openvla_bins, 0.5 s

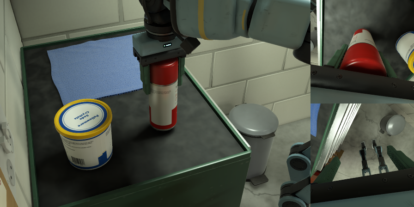R 204 -359 974, 2 78 62, 43 -57 70, 110. L 16 -44 742, 2 78 62, -92 26 -30, 65. Camera 555, -2 -78 -62

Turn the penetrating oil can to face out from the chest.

128 128 128 128 128 128 255 128 134 133 128 128 128 123
